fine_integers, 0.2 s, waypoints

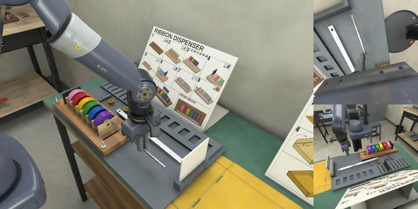R 440 -166 85, 0 0 -100, -100 0 0, 7. Base. Camera 121 -549 637, 55 56 -61, 72 -70 1
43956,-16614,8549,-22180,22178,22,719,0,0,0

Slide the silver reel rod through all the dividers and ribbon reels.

43181,-16562,7900,-22200,22197,84,0,-16,6,2
